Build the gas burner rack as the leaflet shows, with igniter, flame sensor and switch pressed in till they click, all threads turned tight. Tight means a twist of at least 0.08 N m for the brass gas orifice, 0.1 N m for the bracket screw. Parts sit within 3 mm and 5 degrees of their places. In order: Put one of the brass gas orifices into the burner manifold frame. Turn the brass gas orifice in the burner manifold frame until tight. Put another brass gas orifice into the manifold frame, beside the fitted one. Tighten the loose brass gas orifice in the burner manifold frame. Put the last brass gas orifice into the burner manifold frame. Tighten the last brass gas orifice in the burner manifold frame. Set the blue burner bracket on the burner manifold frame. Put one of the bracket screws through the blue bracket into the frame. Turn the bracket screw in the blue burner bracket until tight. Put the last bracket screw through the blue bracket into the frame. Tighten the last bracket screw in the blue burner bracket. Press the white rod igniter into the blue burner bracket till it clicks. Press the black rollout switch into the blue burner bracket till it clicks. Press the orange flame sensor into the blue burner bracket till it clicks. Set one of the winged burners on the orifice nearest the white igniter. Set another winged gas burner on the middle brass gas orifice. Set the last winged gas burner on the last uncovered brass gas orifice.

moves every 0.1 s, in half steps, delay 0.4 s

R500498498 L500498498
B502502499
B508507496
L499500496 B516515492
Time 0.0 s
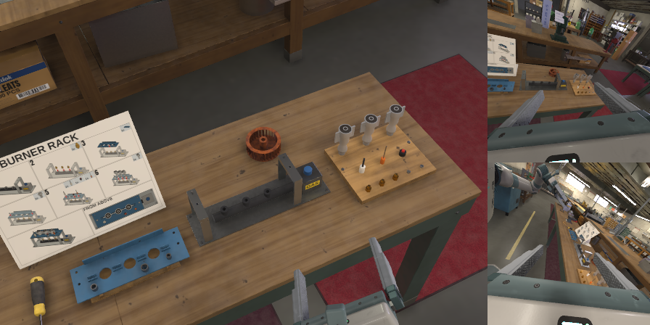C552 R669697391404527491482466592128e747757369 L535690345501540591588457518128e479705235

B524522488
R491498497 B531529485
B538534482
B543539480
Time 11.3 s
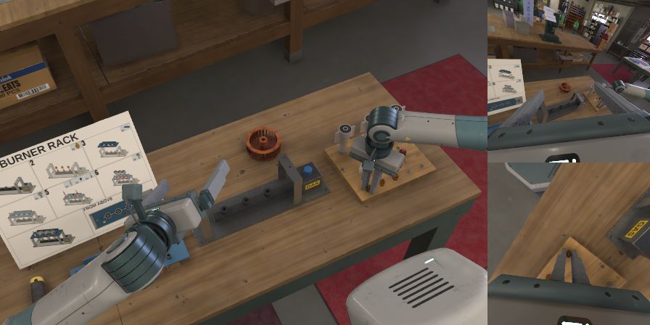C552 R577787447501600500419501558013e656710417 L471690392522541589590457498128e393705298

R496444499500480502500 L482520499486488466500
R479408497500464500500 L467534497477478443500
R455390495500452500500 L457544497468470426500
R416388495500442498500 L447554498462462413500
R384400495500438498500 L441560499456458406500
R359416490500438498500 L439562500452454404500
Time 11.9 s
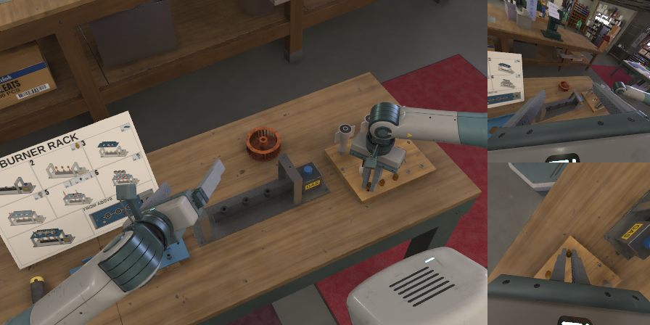C552 R577782447500600500415500553013e656708417 L470692392523542588585447503120e392706296

R346428486500438500500 L439562498450450405500
R341444479500436500500e348470539 L441562497448448407500
R338456476500436502500e345472529 L441562497448446407500e502522461
R337472468500436502500 L441562497447444409500
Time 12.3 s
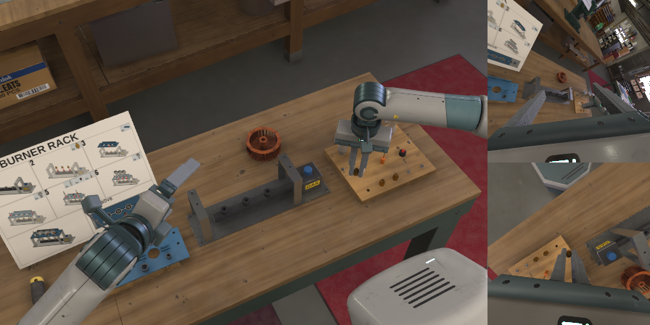C552 R563765446501600500403501523013e647701421 L461701392527549583547418533120e391712288

R336484464500438502500 L441564497445442412500
R333488460500438502500 L441560499442440416500
R335494460500438502500 L443560499440438418500
R335496458500438502500 L443560499441434420500
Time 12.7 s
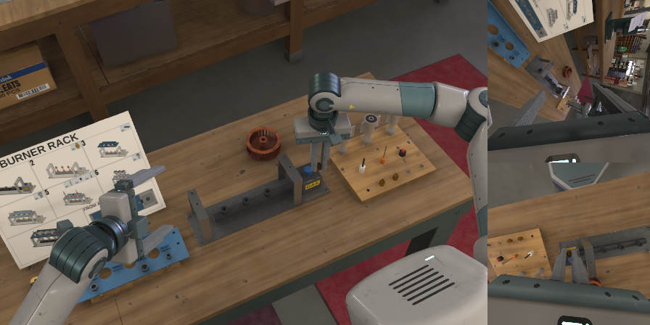C552 R537756444501600500401501487013e623695428 L451711392532556576488423562120e391716279

R337498459500438502500 L443562499439432423500
R339506459500436502500 L443562497439432425500
R350520461500434502500 L443560497438430427500
R384550470502438502500 L443560499436428429500
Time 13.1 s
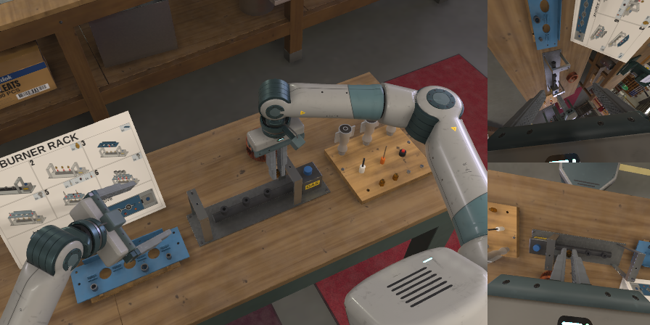C552 R509754438501600499411501454013e597694429 L441721392537563568436464568120e392719276

R426574482502444502500 L443560499434428432500
R466580493502458502500 L443560499433426436500
R489566498500470502500 L443560499431424438500
R500540500500482502500 L445558499432422442500
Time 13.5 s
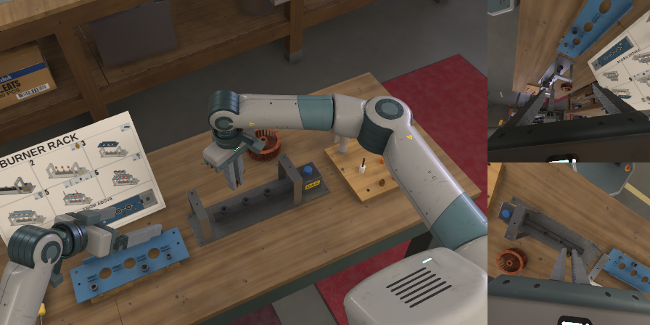C552 R483756431501600499434500425013e570694423 L431732392541569560410519539120e392720275

L447562496430422444500
L449564496431420446500e503502532
L455566495429418451500e503502534
L461568496428418453500e504502540
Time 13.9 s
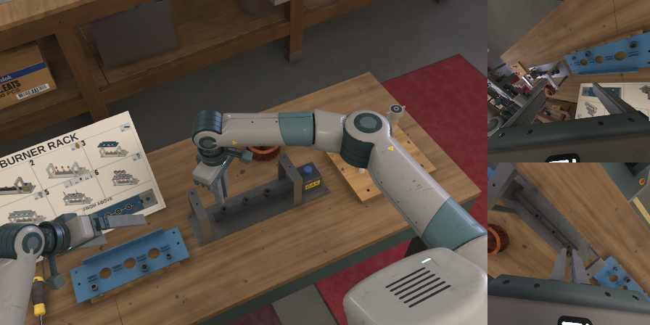C552 R476768430501600500454500411013e560700420 L421742392545574550420558486120e392721278

L469570497426418457500
L475574496427416459500
L481572495427416463500
L487570494432422468500
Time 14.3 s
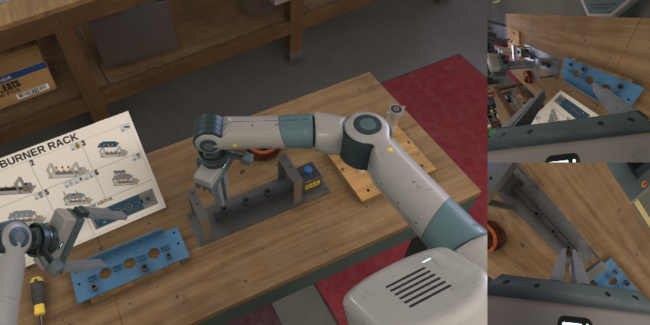C552 R476769429501600500456500410013e561702420 L413753392548578541458561433120e392722282

L493562495441432475500
L497548496455448483500
L499534496468462489500
L502518498481478493500
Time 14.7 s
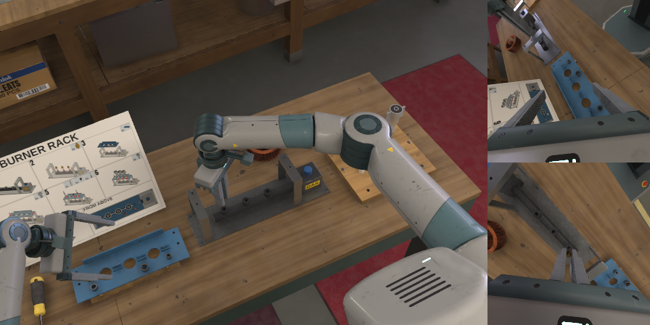C552 R476770430501600500456500410013e561702420 L408766391550581530509530405120e393723288

hold
hold
hold
hold
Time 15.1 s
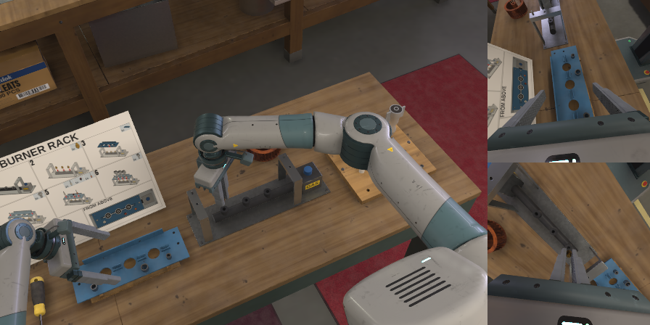C552 R476769430501600500456500410013e561702420 L407774391551583524539503408120e395725292

hold
hold
R504498499 L504496497
R506498499 L506494497
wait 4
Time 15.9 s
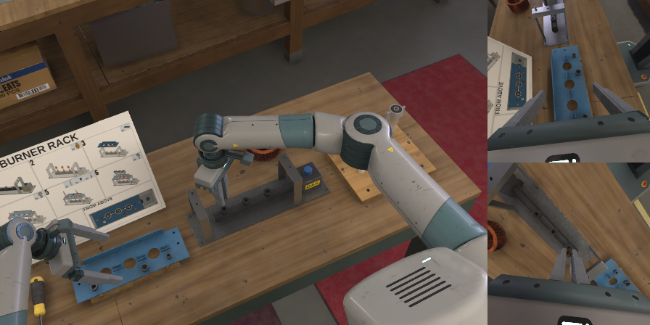C552 R476769430501600500456500410013e561702420 L407774391551583523541500409120e395725293

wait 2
R502518500500494500500
R502538500500490500500
R502546500500490502500
R500538500500492502500
R502528498
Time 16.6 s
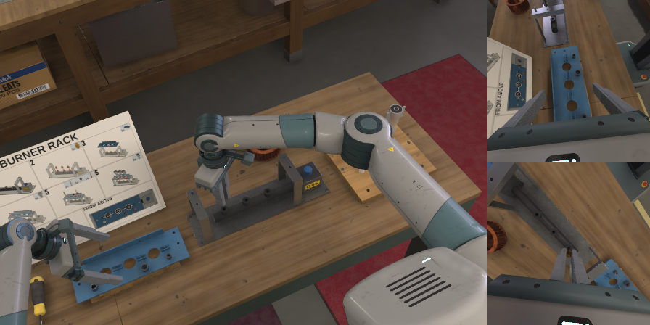C552 R476770430501600500456500410013e561702420 L408774391551583523541500409120e395725292

R502522498
hold
hold
hold
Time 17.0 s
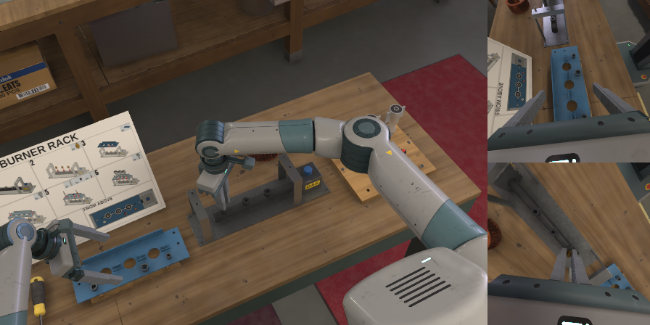C552 R476776430500600500460500408013e561705420 L407774391551583523541500409120e395725293

R502500500500546500500
R502500500500592500500
R502500500500628500500
R502500500500642500500
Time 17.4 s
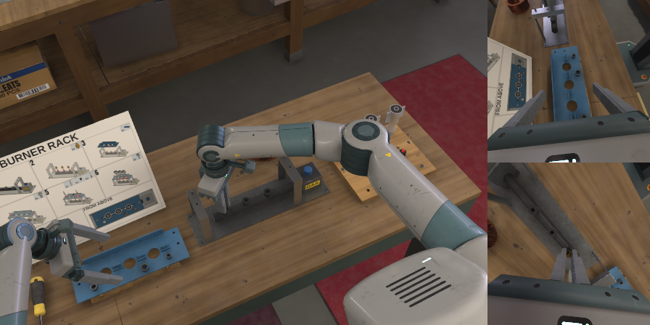C552 R476779430500600500461500408013e561707419 L408774391551583523541500409120e395725292

R502500500500646500500
R502500500500646500500
R502500500500646500500
R502500500500646500500
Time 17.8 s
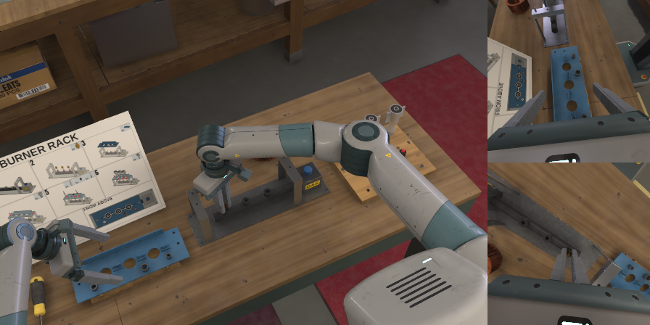C552 R476779430500600500429500429013e561707419 L408774390551583523541500409120e395725293

R502500500500646500500
R502500500500648500500
R502500500500648500500
R502500500500648500500
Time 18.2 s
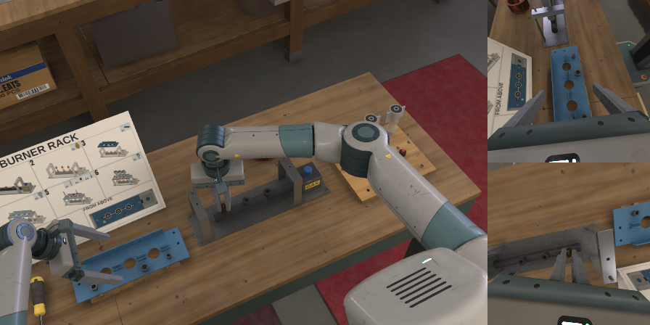C552 R476779430500600500400500504013e561708419 L408774390551583523541500409120e395725293

R502500500502646500500
R502500500502646500500
R502500500502646500500
R502500500500646500500
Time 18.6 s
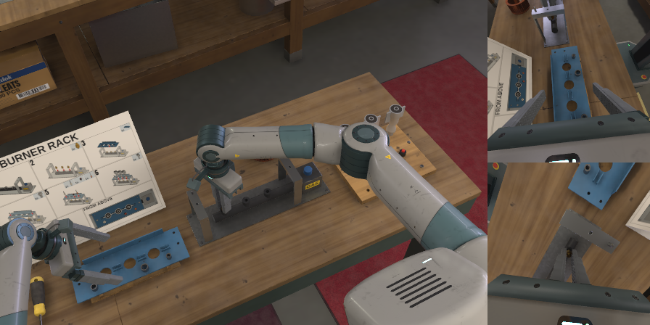C552 R476779430500600500436501576013e561709419 L408774390551583523541500409120e395725293

R502500500500646500500
R502500500502648500500
R502500500502648500500
R502500500502648500500e493522493
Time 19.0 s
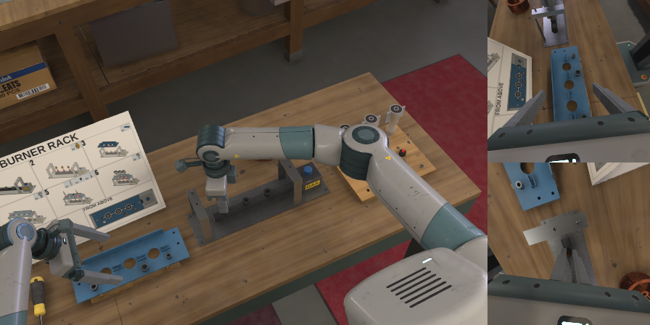C552 R476779430500600500513500599013e561710419 L408774390551583523541500409120e395725293

R502500500500646500500
R502500500500646500500
R502500500500646500500
R502500500502646500500
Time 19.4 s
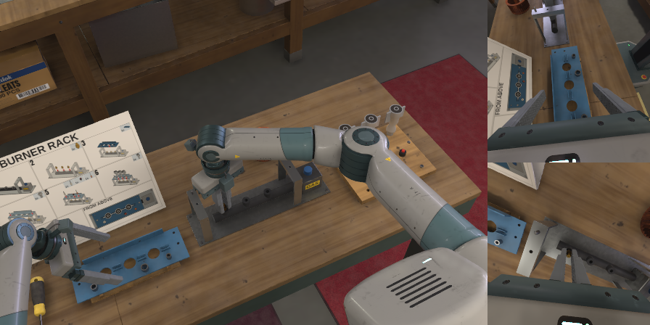C552 R476779430500600500582500557013e561712419 L408774390551583523541500409120e395725293

R502500500502646500500
R502500500500640500500
R502500500500602500500
hold
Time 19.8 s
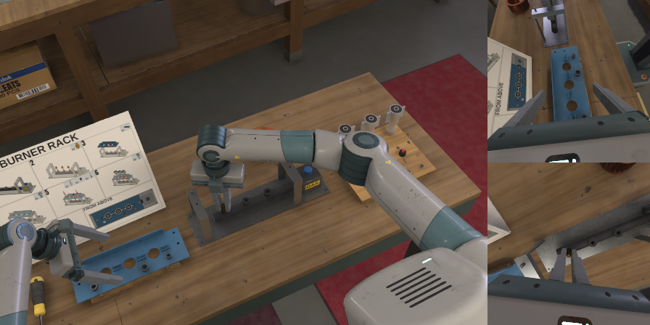C552 R476779430500600500598500478013e561715418 L408774390551583523541500409120e395725293

hold
hold
hold
hold
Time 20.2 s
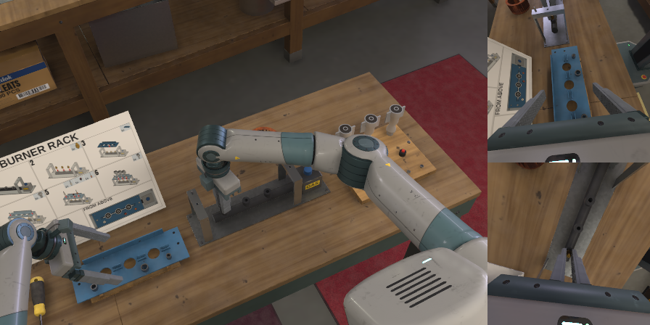C552 R476779430500600500555500417013e561717418 L408774390551583523541500409120e395725293

R502500500500500500510
hold
hold
hold
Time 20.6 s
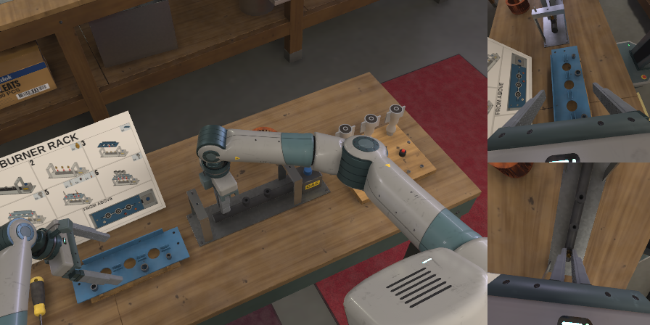C552 R476779430500600500547500412013e560718418 L408774390551583523541500409120e395725293

R504498497500474500500
R504498497500426500500
R504498499500384500500
R502496500500362500500
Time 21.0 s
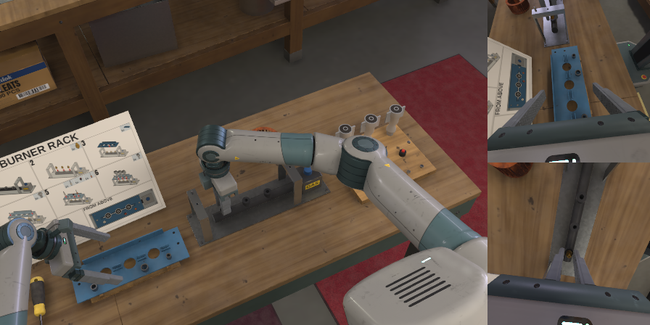C552 R476779430500600500547500412023e560718418 L408774391551583523541500409120e395725293

R504498499500356500500
R502498498500354500500
R502496498500354502500
R502496500500354502500
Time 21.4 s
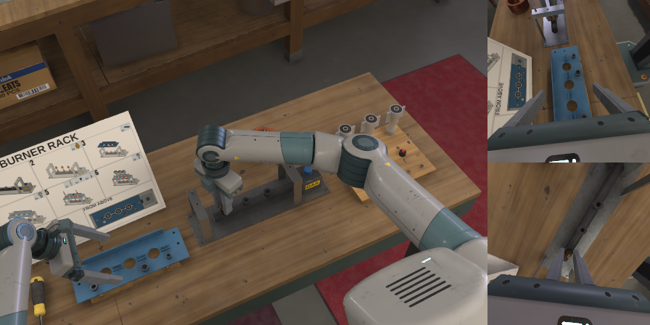C552 R476779430500600500579499438023e560717418 L408774391551583523541500409120e395725293

R504496499500354500500
R504498499500352500500
R502498498500352500500
R502498498498352500500
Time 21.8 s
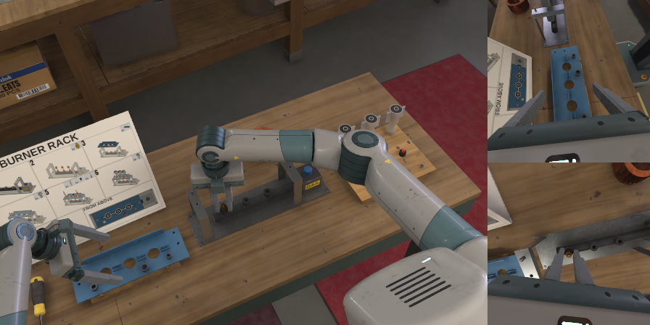C552 R476779430500600500599500515023e560714418 L408774391551583523541500409120e395725293

R504498497498354500500
R504498499498354500500
R502498500500354500500
R502498500500354500500
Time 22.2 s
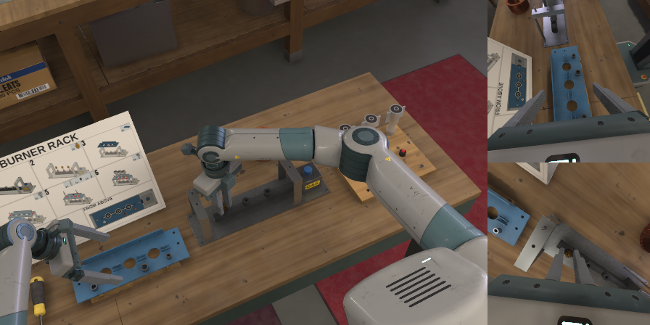C552 R476779430500600500555499584023e561712419 L408774391551583523541500409120e395725293

R502496498500352500500
R504496499500352500500
R504496499498352500500
R504498499498354500500
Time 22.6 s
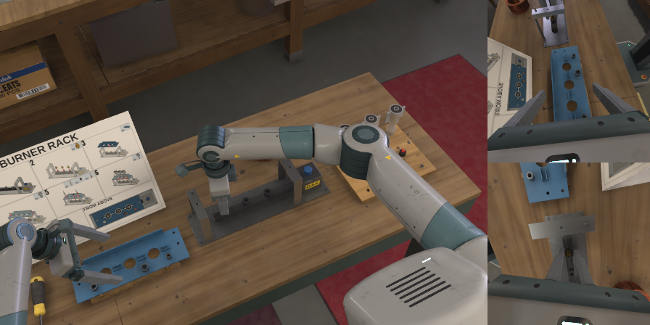C552 R476779430501600500476500597023e561710419 L408774391551583523541500409120e395725293

R502498498498354500500
R502498498500354500500
R502498498500354500500
R504498499500354500500
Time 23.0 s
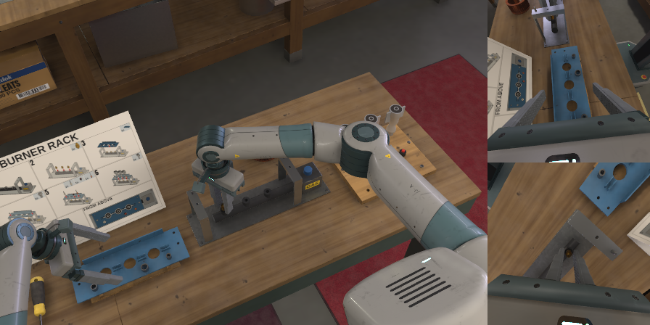C552 R476779430501600500412500547023e561708419 L408774391551583523541500409120e395725293

R504498499500352500500
R504498499500374500500
R502496500500418500500
R502496498500460500477
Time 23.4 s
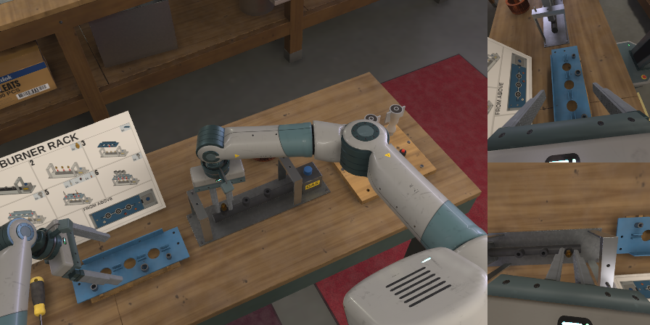C552 R476779430501600500406500467023e561707419 L408774391551583523541500409120e395725293

hold
hold
hold
R504498499500520500500
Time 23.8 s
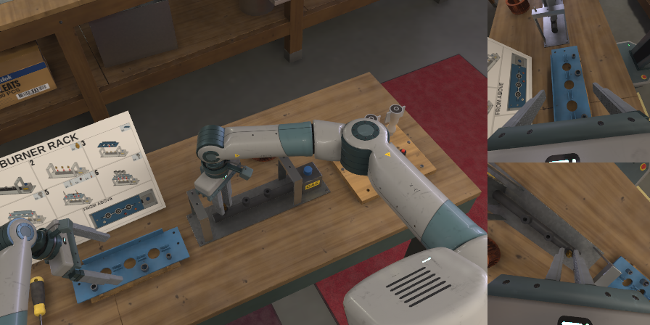C552 R476779430501600500445500417022e561706419 L408774391551583523541500409120e395725293

R504498499500564500500
R504498499500606502500
R504498499500634502500
R504498499500644500500
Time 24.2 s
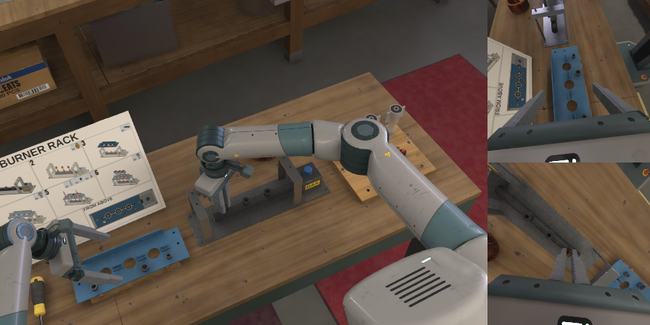C552 R476779430501600500447500415013e561706419 L408774391551583523541500409120e395725293

R502498500500646500500e495516495
R502498498500646500500
R502498498500646500500
R502498498500646500500
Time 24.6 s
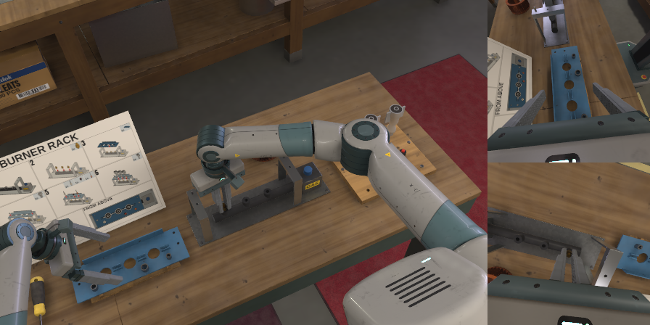C552 R476779430500600500410500457013e561707419 L407774391551583523541500409120e395725292

R502498498502648500500
R502498500502648500500
R502498500500648500500
R502498500500646500500
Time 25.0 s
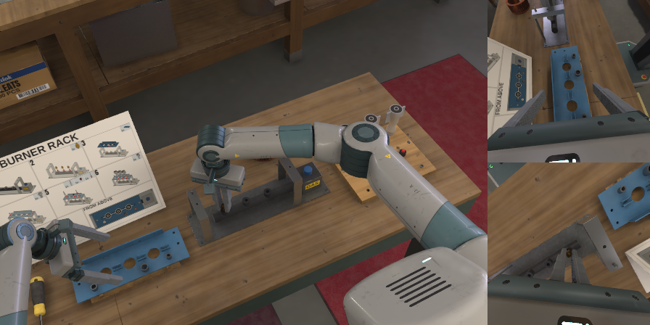C552 R476779430500600500407501538013e561709419 L408774391551583523541500409120e395725292

R502498500500646500500
R502498500502646500500
R502498500502648500500
R502498500502648500500
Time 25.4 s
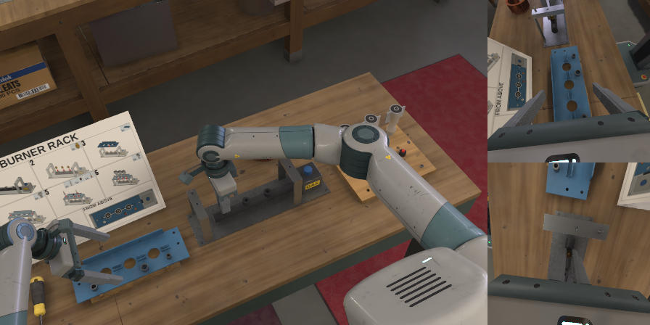C552 R476779430500600500466501594013e561710419 L408774391551583523541500409120e395725293

R502498500502648500500
R502498500502646500500
R502498500502646500500
R502498500502646500500
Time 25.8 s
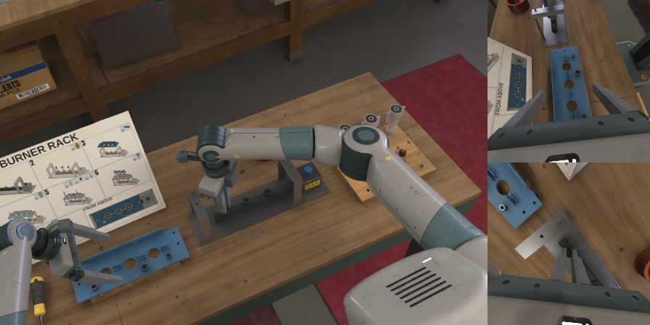C552 R476779430500600500546500589013e561711419 L408774390551583523541500409120e395725293

R502498500500646500500e493522493
R502498500500648500500
R502498500502648500500
R502498500502648500500
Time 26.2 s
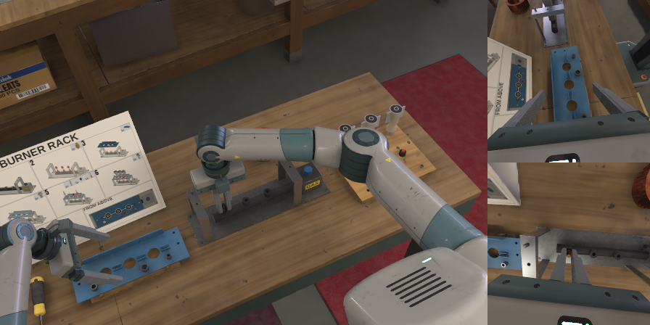C552 R476779430500600500597500526013e561713419 L408774390551583523541500409120e395725293

R502498500500632500500
R502498500500592500500
hold
hold
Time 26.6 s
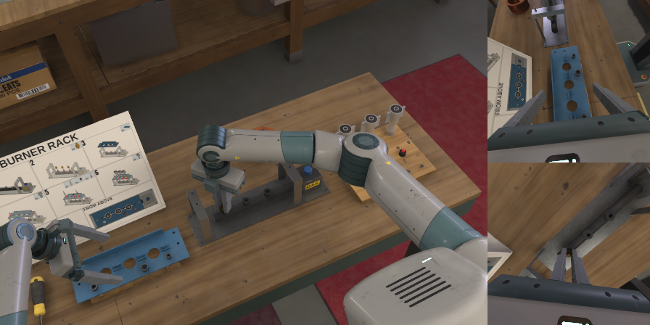C552 R476779430500600500584500446013e561716418 L408774391551583523541500409120e395725293

hold
hold
R504498499500500500510
hold
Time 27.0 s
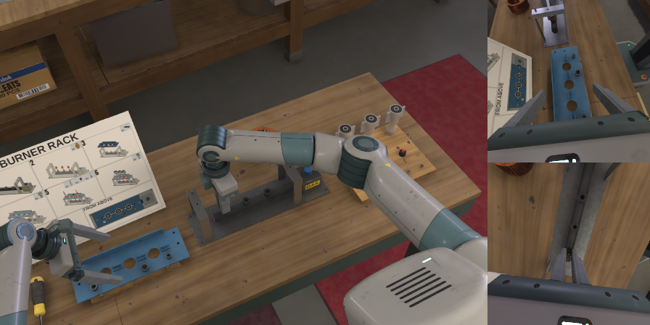C552 R476779430500600500548500412013e560717418 L408774390551583523541500409120e395725293

R504498499500498500500
R502498498500466500500
R502498498500422500500
R502498498500384500500
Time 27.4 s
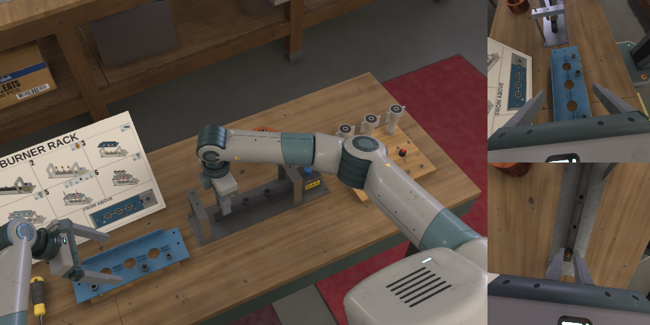C552 R476779430500600500547500412023e560717418 L407774391551583523541500409120e395725293

R504498499500364500500
R504498499500356500500
R504498499500354502500
R502498500500352502500
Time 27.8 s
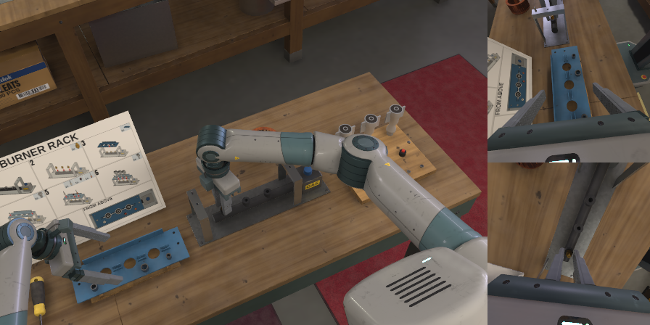C552 R476779430500600499567499426023e560717418 L408774391551583523541500409120e395725293

R502498500500352500500
R502498498500354500500
R502498498500354500500
R502496500500354500500
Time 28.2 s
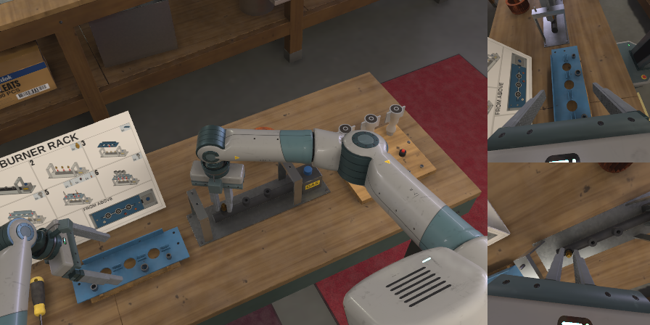C552 R476779430500600500600500497023e561714418 L408774391551583523541500409120e395725293

R504496499500352500500
R504498499498352500500
R504498497498354500500
R502498498498354500500
